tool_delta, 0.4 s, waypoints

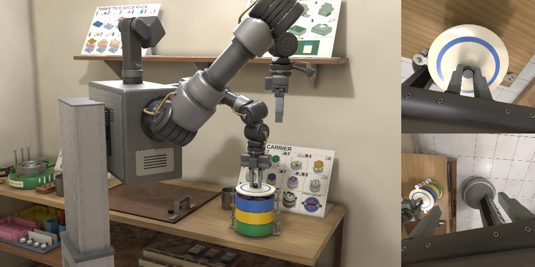R 236 200 1327, 0 100 0, -20 0 -98, 110. L 213 522 1665, 0 100 0, 92 0 -38, 20. Camera 715, 0 19 98, 100 0 0

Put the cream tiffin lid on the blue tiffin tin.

R500500500 L500500510500500500480
